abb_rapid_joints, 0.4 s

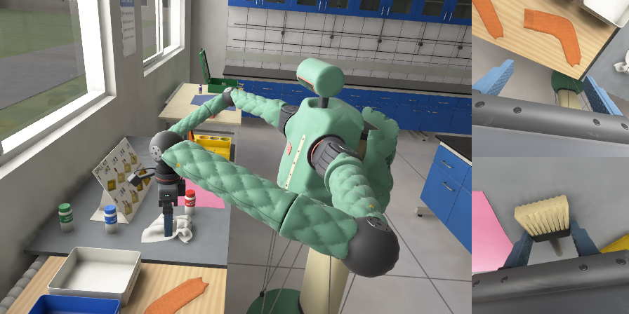R joints 90 70 -123 85 -85 87 4, 605 -693 18, -49 -8 -87, 17 -99 0, 59. L joints 109 71 -95 112 100 -99 42, 675 440 435, 0 0 -100, 0 -100 0, 110. Torso joints 761. Base. Camera 673 1207 978, -20 -89 -42, -98 19 8
T_ROB_R: MoveAbsJ [90.4,70.3,-123.2,85.4,-84.8,86.8,3.9], vmax, fine, tool0;
T_ROB_R: g_MoveTo 59.0;
T_ROB_L: MoveAbsJ [109.5,70.7,-95.5,112.0,100.3,-99.1,41.8], vmax, fine, tool0;
T_ROB_L: g_MoveTo 110.0;
Set_torso [761.3];
Set_base [0.0,0.0,0.0];

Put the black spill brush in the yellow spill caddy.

T_ROB_R: MoveAbsJ [92.3,72.0,-122.4,87.4,-85.5,89.0,4.3], vmax, fine, tool0;
T_ROB_R: g_MoveTo 49.1;
T_ROB_L: MoveAbsJ [109.5,70.8,-95.4,112.1,100.3,-99.1,41.8], vmax, fine, tool0;
